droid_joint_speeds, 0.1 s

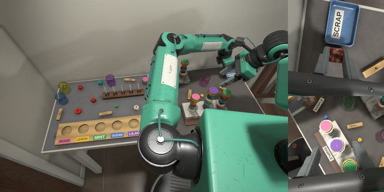R joints 117 33 -105 125 -74 48 6, 440 13 270, 6 49 -87, 99 -13 0, 61. L joints 92 3 -111 61 111 -52 156, 712 -101 72, 9 -36 -93, -97 -25 0, 23. Torso joints 634. Base. Camera -59 250 788, 57 13 -81, 15 -99 -4

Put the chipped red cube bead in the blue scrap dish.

[0.00, 0.00, 0.00, -0.01, 0.01, 0.01, -0.01, 0.45, -0.03, -0.01, -0.02, -0.02, 0.00, 0.03, -0.02, 0.91, -0.003, 0.000, 0.000, 0.00]
